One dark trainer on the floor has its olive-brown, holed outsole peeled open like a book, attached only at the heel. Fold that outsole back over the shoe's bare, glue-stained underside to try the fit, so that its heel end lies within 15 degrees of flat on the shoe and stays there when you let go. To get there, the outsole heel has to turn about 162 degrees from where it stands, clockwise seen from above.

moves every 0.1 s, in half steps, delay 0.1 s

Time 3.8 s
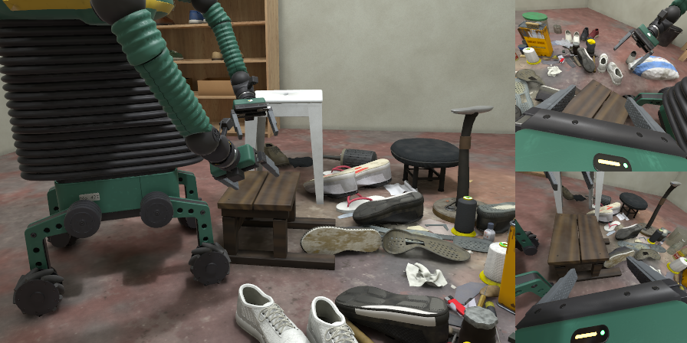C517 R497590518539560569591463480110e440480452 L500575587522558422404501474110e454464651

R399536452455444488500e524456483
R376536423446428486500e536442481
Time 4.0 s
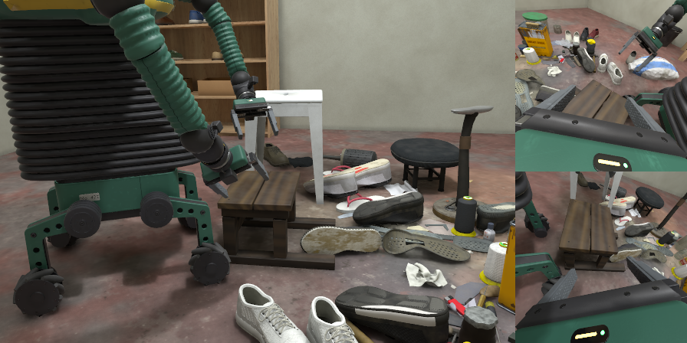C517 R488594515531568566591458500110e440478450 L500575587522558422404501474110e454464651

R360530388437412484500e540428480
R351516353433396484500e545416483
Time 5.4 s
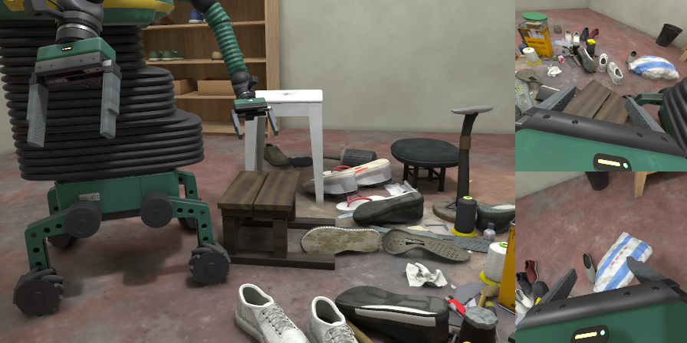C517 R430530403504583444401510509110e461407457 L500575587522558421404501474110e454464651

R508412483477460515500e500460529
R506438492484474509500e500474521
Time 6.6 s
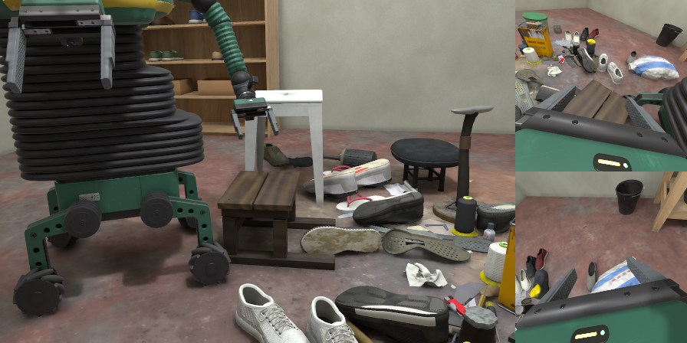C517 R432513399512575434402500482110e461396463 L500575587522558422404501474110e454464651

R498496501
B496502505
B487507516
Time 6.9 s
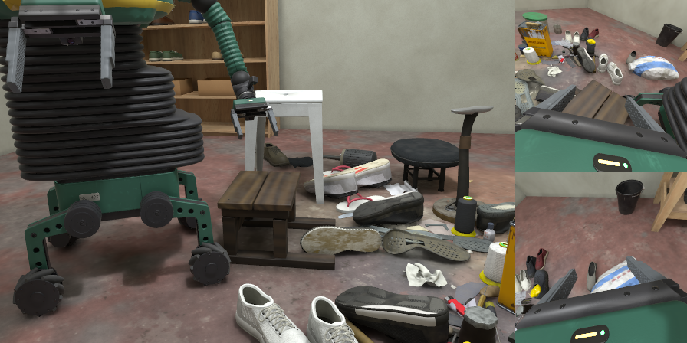C517 R432513399512575434402500482110e461396464 L500575587522558422404501474110e454464651

B475513531
B463518545
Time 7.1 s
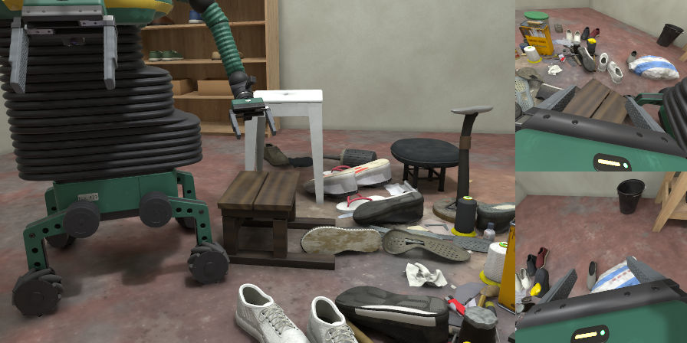C517 R433513400513575435402499479110e460396466 L497575589524558422404501471110e449464653

B454521556
B448524563
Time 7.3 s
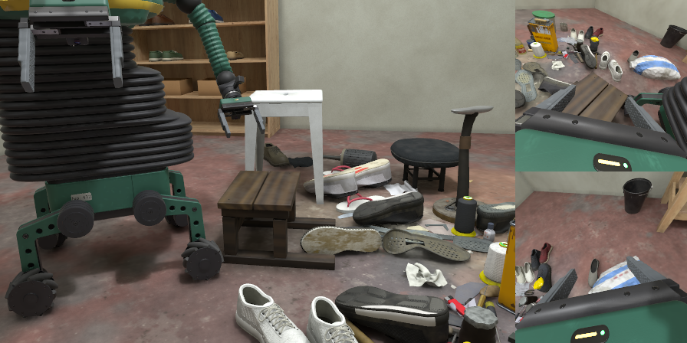C517 R435513405518575436404500473110e457395472 L486575598529558424406501465110e434464658

B446525566
B447524565
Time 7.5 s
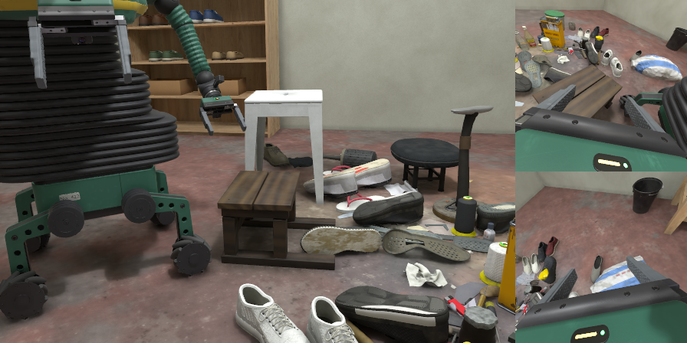C517 R436512412524574438407500464110e453395481 L469575609536558427410501456110e412464664

B451522560
B459519551
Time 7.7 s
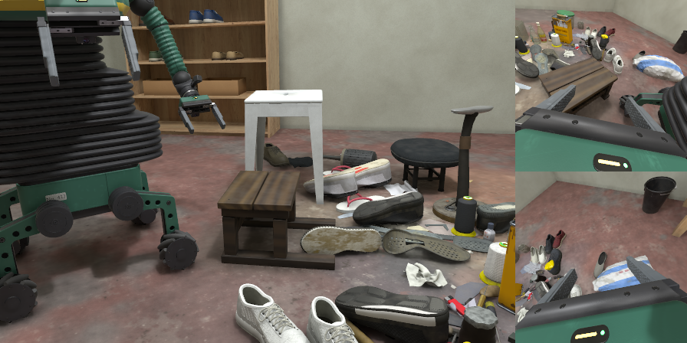C517 R438512420530574440411500455110e448396489 L451575619544558431415501447110e389464667

B469514538
B481509523
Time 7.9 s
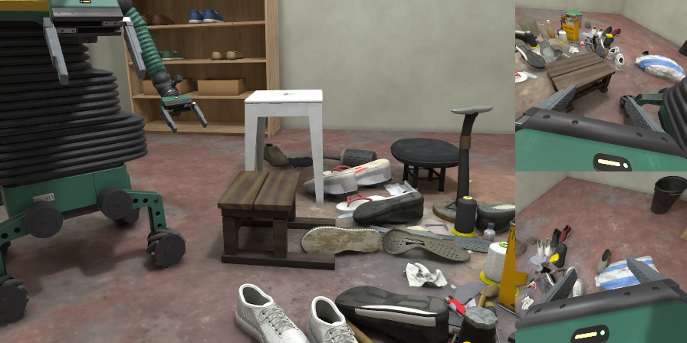C517 R438512426535574443415500448110e443396496 L435574625549557435420502441110e370464668

B494503511
B503497509
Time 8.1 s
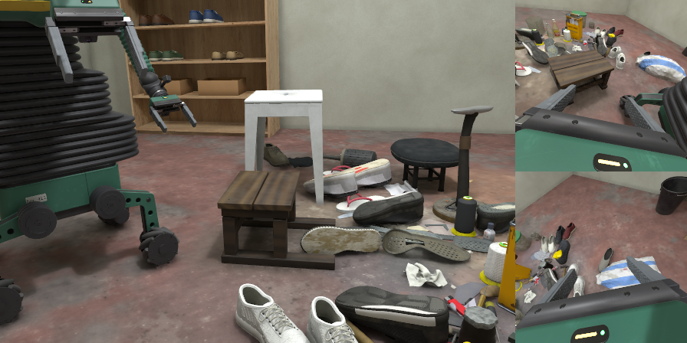C517 R438512428537574444417500444110e440396499 L427574628552557437422502438110e360464668

B510492516
B516488527
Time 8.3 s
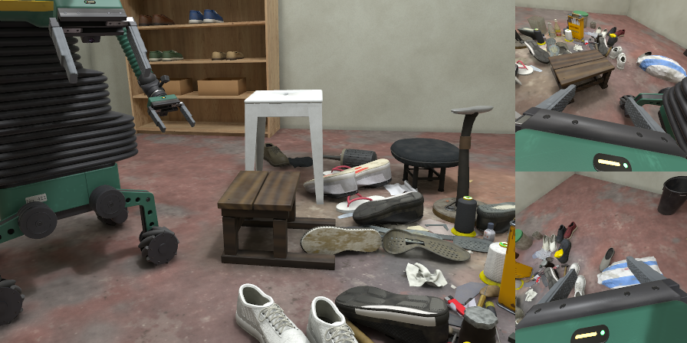C517 R441512430538574445418500443110e442396500 L427575629553557437423502436110e360464668

B522484539
B527480549
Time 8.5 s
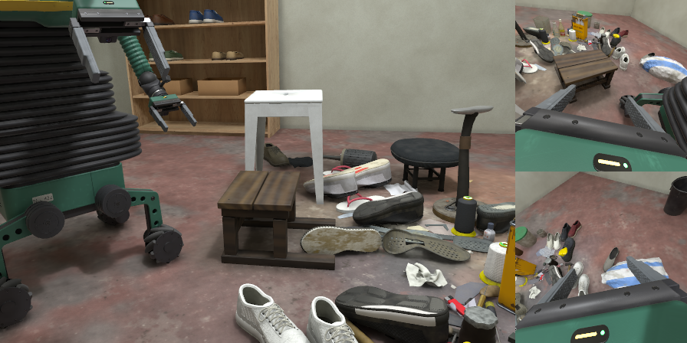C517 R450512434540574447420500440110e448396504 L429575632555558440425502433110e359464669

B531476557
B535473564
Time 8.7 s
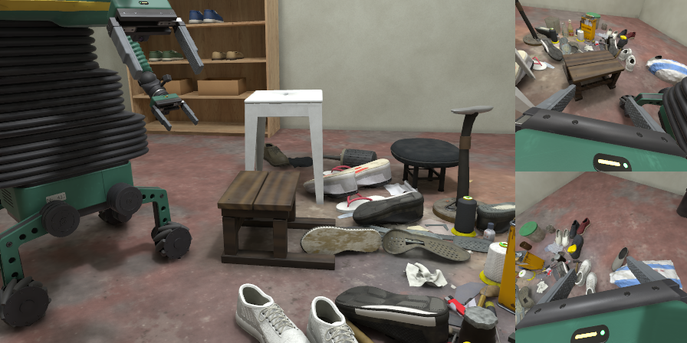C517 R467512443544574450425500434110e459396513 L430575639559558444430502428110e358464671

B539472570
B542470574
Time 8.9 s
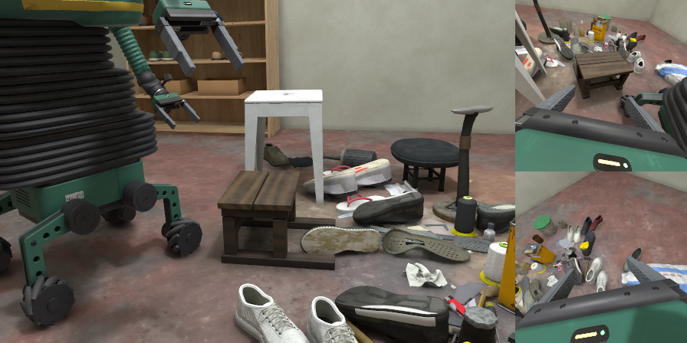C517 R487512456548575454431500427110e472396525 L431575648564558450438502422110e357464672

B543469576
B543469577
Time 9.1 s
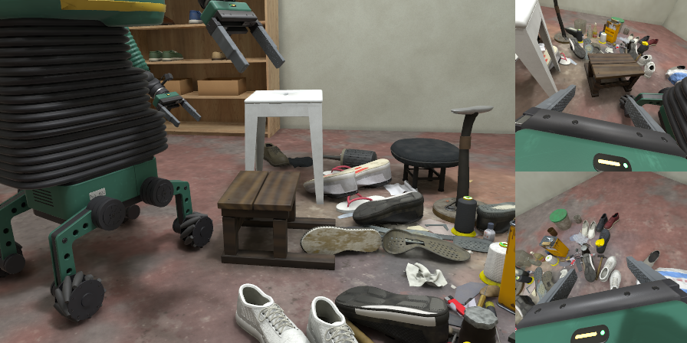C517 R509513474553575460440500420110e487396541 L432575658570558458447501415110e355464674

B542470577
B541470575
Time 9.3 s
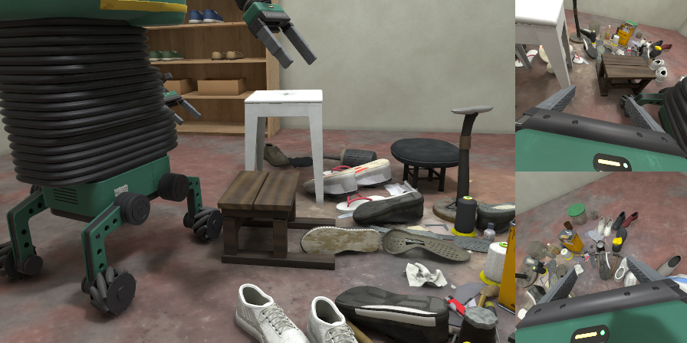C517 R530513495557575467450500413110e499396559 L432575669574558466457501410110e353464676

B539472570
B536474564
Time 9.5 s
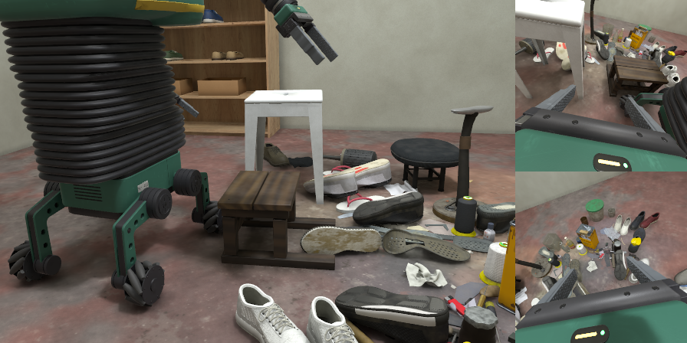C517 R547513518561575473460500408110e510396578 L429575679578558475468501405110e351464677

B531477557
B526480549
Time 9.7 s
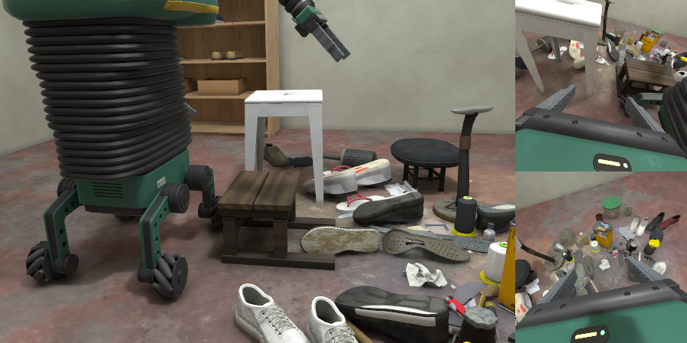C517 R560513540563575480470500405110e517396595 L427575688580558483478501402110e349464678

B521483540
B516487529
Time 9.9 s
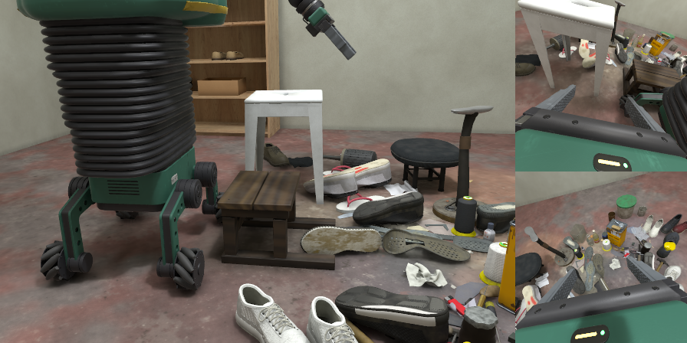C517 R568513557565575484477500403110e521396609 L424575695581558489486501401110e347464678

B510492518
B504497508
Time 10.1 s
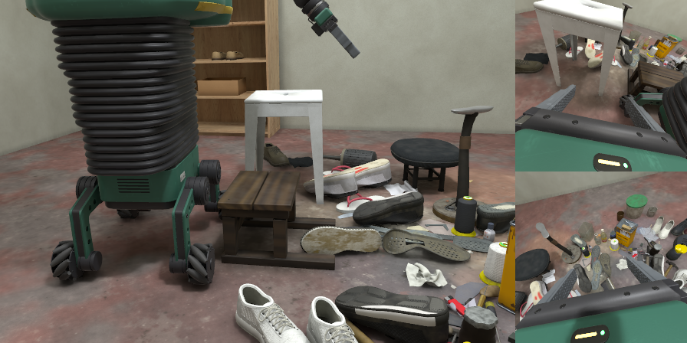C517 R573513568565575488482500402110e523396618 L422575699581558493490501400110e346464679

hold
hold
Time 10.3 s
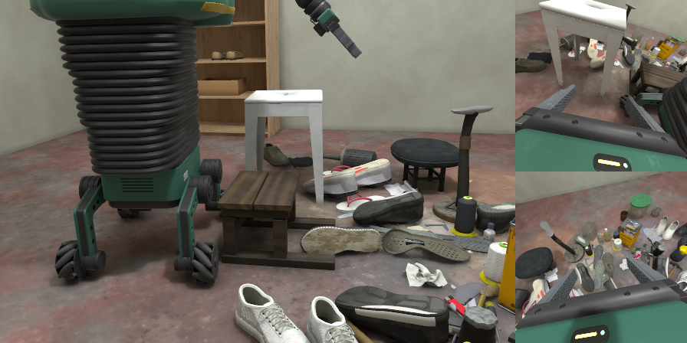C517 R574513571566575489483500401110e523396620 L421575700581558494492501400110e345464679

hold
hold
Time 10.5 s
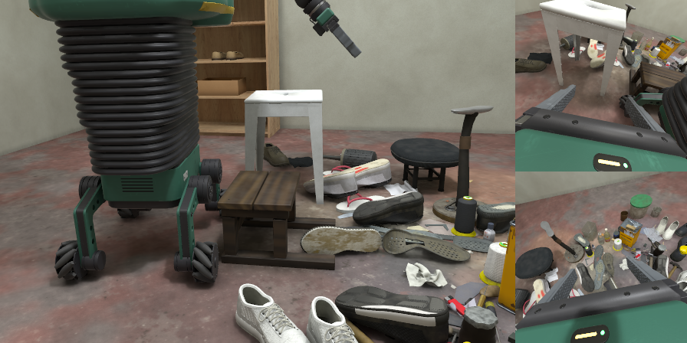C517 R574512571566574489483500401110e523396620 L421575700581558494492501400110e345464679

hold
hold
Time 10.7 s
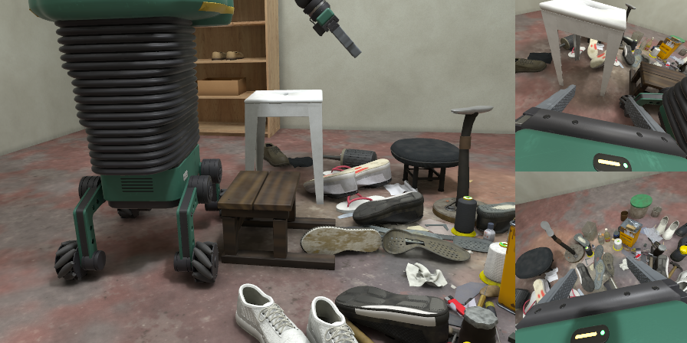C517 R574513571566575489483500401110e523396620 L421575700581558494492501400110e345464679

hold
hold
hold
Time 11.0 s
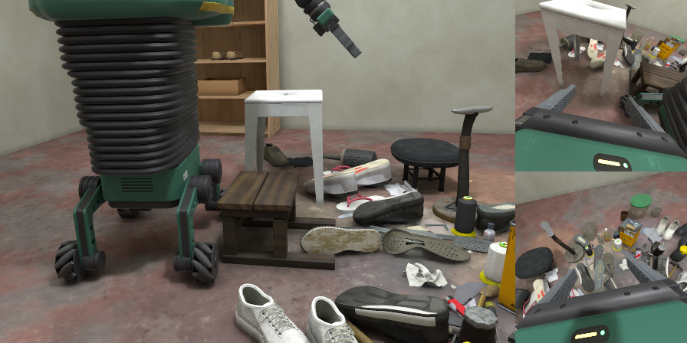C517 R574513571566575489483500401110e524396620 L421575700581558494492501400110e346464679

R499500498
R499504498e500506500 Le499500502
R498506499e498510501
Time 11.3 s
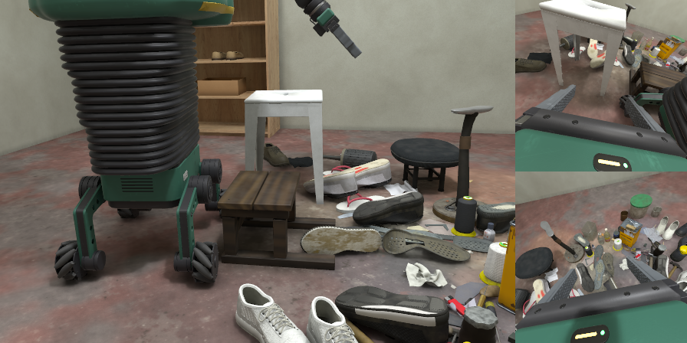C517 R574513571566575489483500401110e524396620 L421575700581558494492501400110e346464679

R498508499e498510501
R498508501e500512500 L498494501
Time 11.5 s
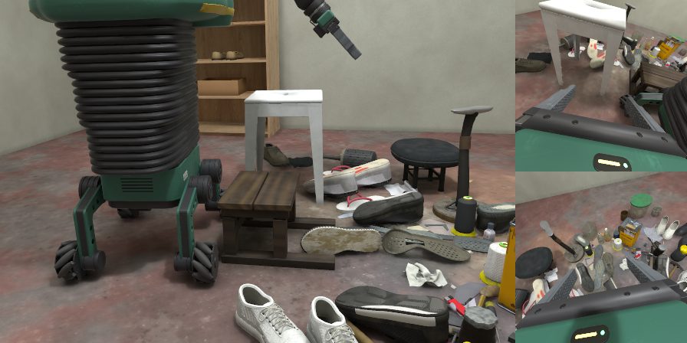C517 R574514571566575489483500401110e524397620 L421575700581558494492501400110e345464679

R500512500e501516502 Le495500504
R499514498e501518502 Le493502504
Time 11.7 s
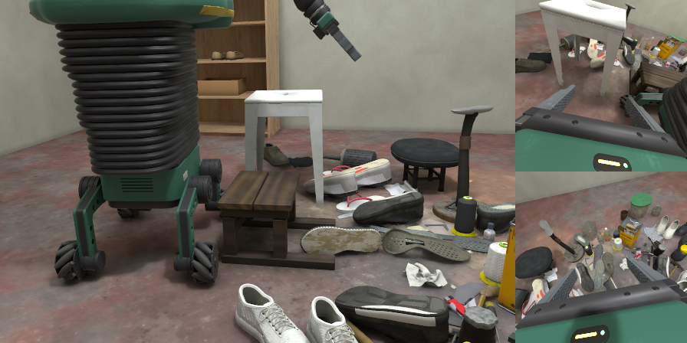C517 R574515571566575489483500401110e524398620 L421575700581558494492501400110e345464679

R499518498e498520501 Le493502504
R498520499e498522501 Le493502504
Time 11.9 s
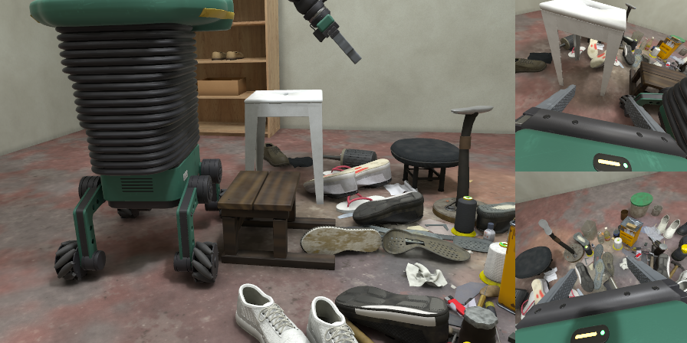C517 R574517571566575489483500401110e524400620 L421575700581558494492501400110e344464680

R498522499e500524500 Le495502504
R499522498e501526502 Le495502504
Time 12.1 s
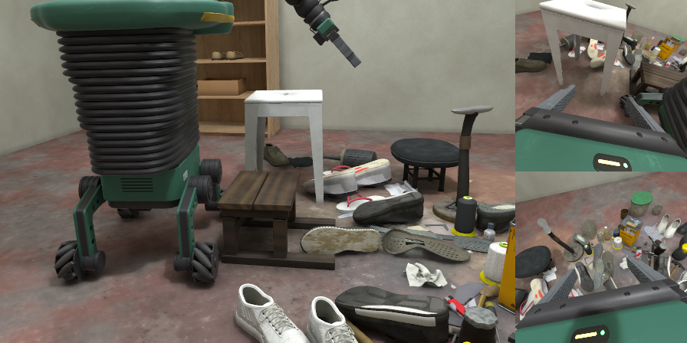C517 R574520571566575489483500401110e524403620 L421575700581558494492502400110e343464680

R499524498e501528502 Le493502504
R498528501e498530501 Le493502504
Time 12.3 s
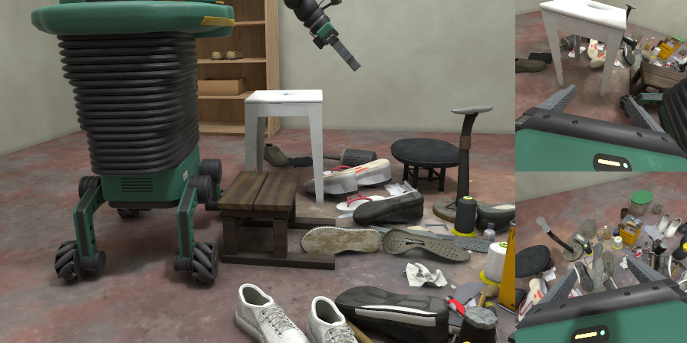C517 R574522571566575489483500401110e524406620 L421574700581558494492502400110e342464680

R498530501e498532501 Le493502504
R499532498e498534501 Le492502502
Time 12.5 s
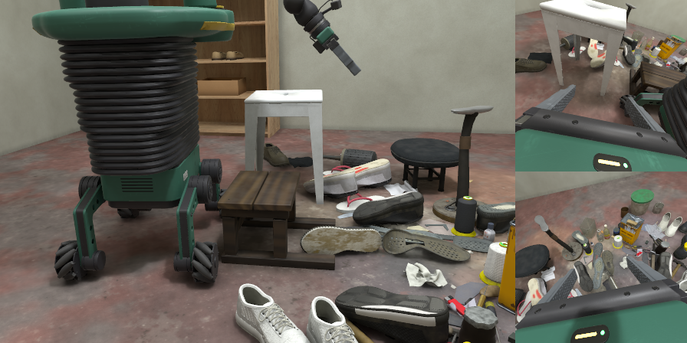C517 R574526571566575489483500401110e524409620 L421575700581558494492502400110e341464681

R499532498e500536500 Le492504502
R498534499e500538500 Le494504502
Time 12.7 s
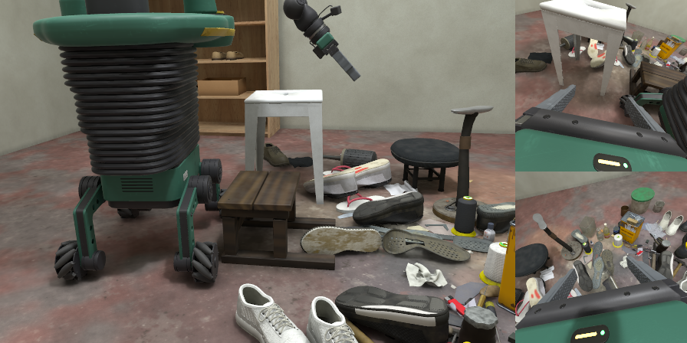C517 R574530571566575489483500401110e523413620 L421575700581558494492502400110e340464681

R498536499e501540502 L500496500e494504502
R499538498e501542502 Le494504500
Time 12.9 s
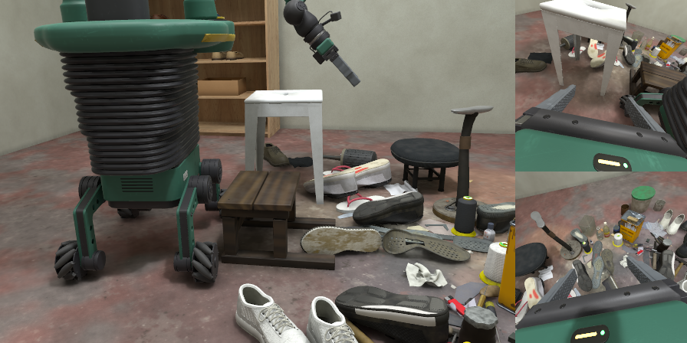C517 R574534571566575489483500401110e524417620 L421575700581558494492502400110e339465681

R500538500e500542500 Le496504499
R498540501e500542500 Le498504499
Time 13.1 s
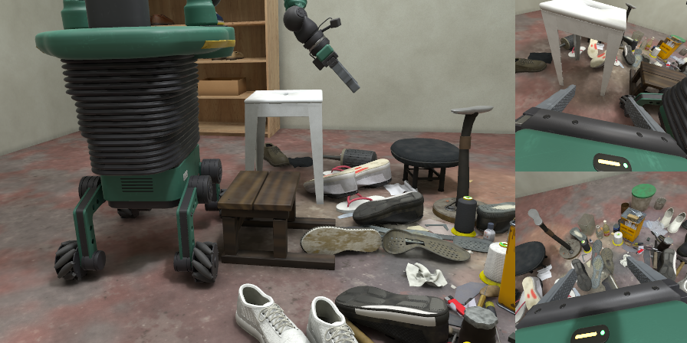C517 R574538571566575489483500401110e524421620 L421574700581558494492502400110e338465681

R498542499e501544502 Le497504497
R499542498e501546502 Le497504497
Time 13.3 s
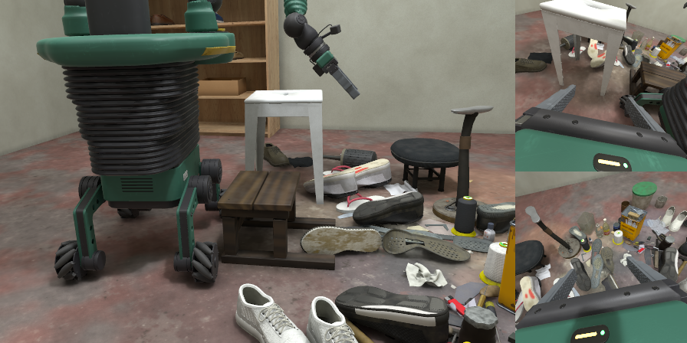C517 R574543571566575489483500401110e524426620 L421574700581558494492502400110e338465681

R499542498e501546502 Le498504494
R498544499e502546501 Le498504494
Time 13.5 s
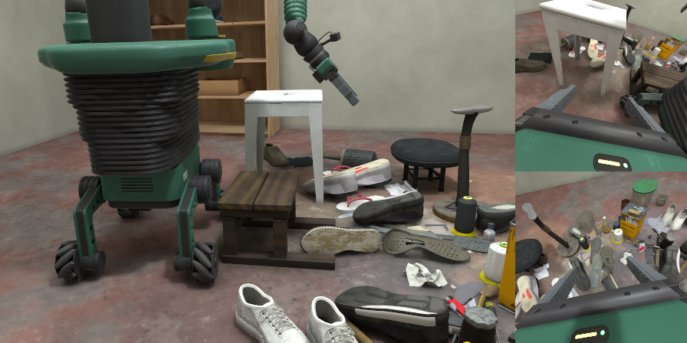C517 R574548571566575489483500401110e524431620 L421574700581558494492502400110e337466680

R498544501e502548501 Le498504494
R500544500e504548501 Le500504494
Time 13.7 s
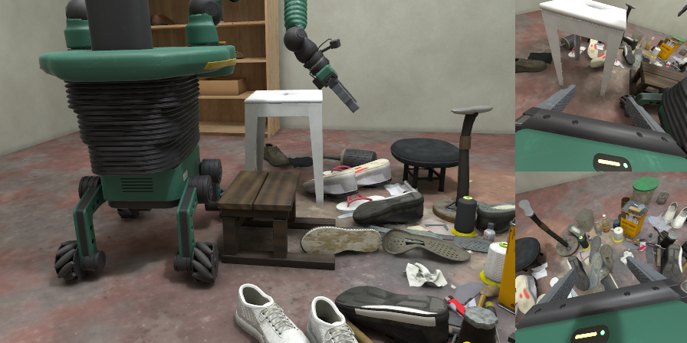C517 R574553571566575489483500401110e524436620 L421574700581558494492502400110e337466680

R499542498e502544501 Le502504493
R499540498e500542500 Le502504491
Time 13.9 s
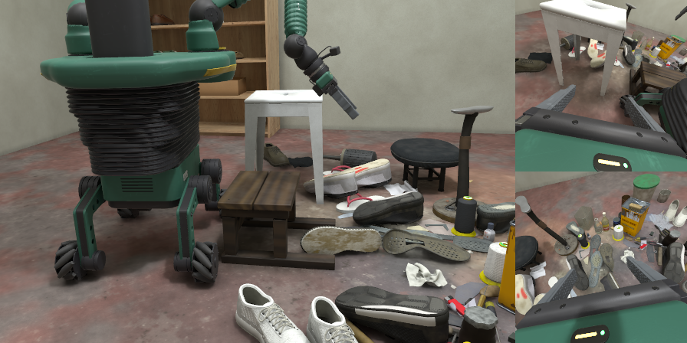C517 R574558571566575489483500401110e524441620 L421574700581558494492502400110e337466679

R498538499e498542501 Le501506489
R498540501e498542501 Le503504489
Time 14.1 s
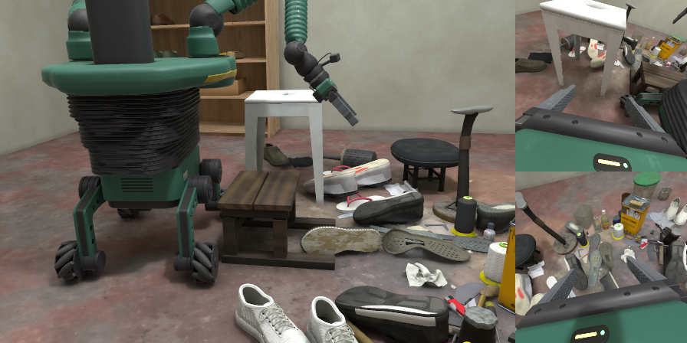C517 R574562571566575489483500401110e525446620 L421574700581558494492502400110e337467678

R500542500e501546502 Le505504488
R499540498e500544500 Le504506486
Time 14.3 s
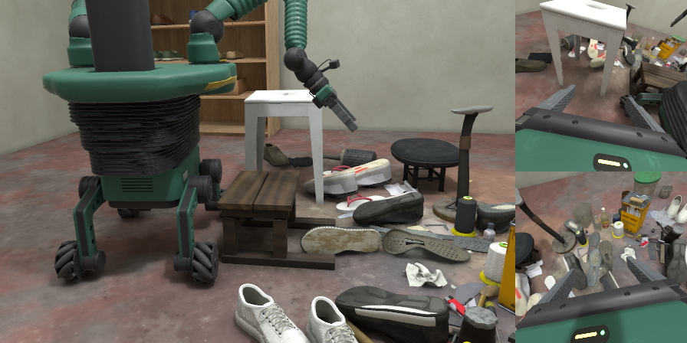C517 R574567571566575489483500401110e524450620 L421574700581558494492502400110e337467677

R499540498e500544500 Le504506486
R498540499e500544500 Le504506486
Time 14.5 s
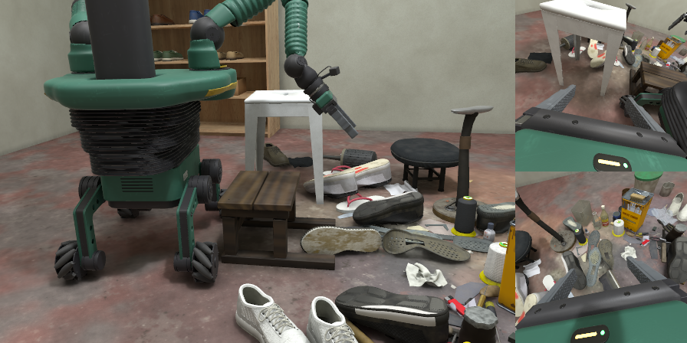C517 R574572571566575489483500401110e525455620 L421574700581558494492501400110e338468675

R500540500e501542502 Le506506486
R500538500e500542500 Le506508484
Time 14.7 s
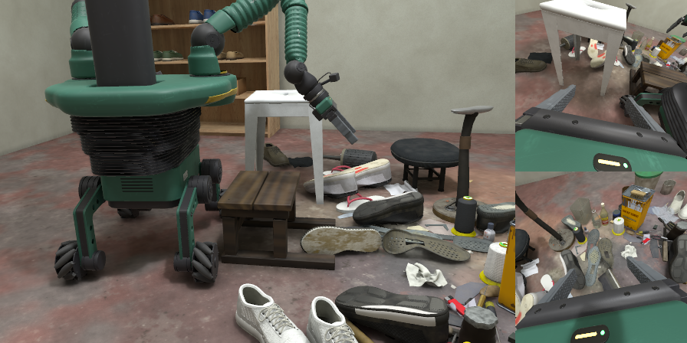C517 R574576571566575489483500401110e525460620 L421574700581558494492501400110e338468674

R500536500e498540501 Le506508484
R498538499e500542500 Le506508484
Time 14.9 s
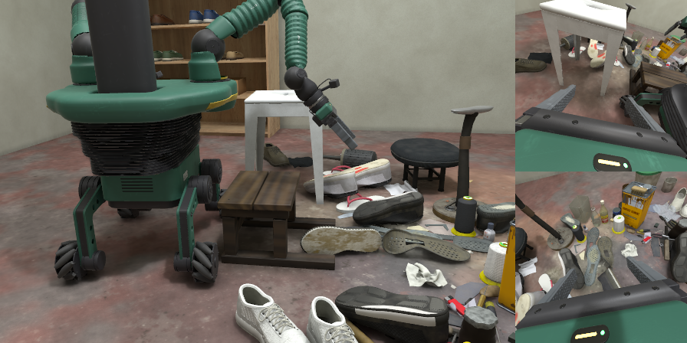C517 R574581571566575489483500401110e525464620 L421574700581558494492501400110e339469672

R498538499e500542500 Le508508483
R500538500e500542500 Le507510481
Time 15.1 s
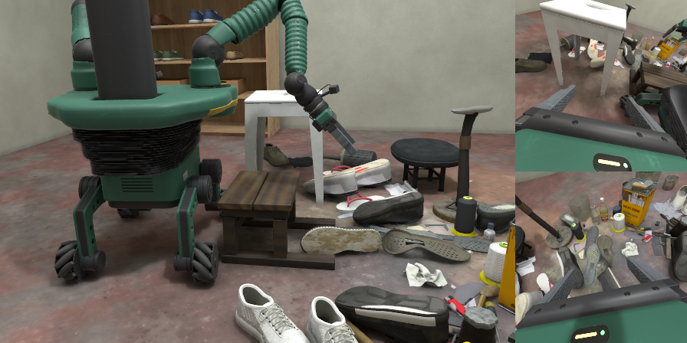C517 R574585571566575489483500401110e525468620 L421574700581558494492501400110e339469670

R500536500e498540501 Le507512481
R500536500e498538501 Le509512479
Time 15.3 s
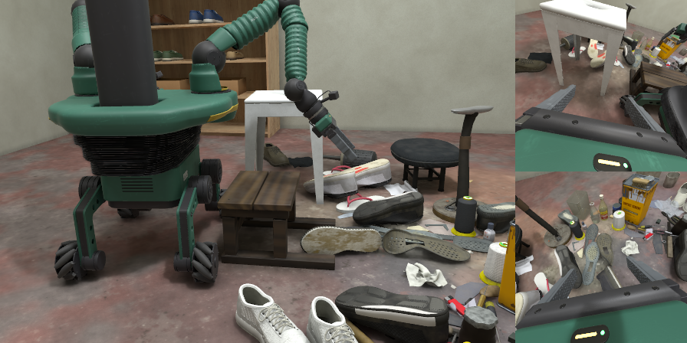C517 R574590571566575489483500401110e525473620 L421574700581558494492501400110e340470668

R499534498e498538499 L500498500e509512479
R499532498e496536499 Le509514479
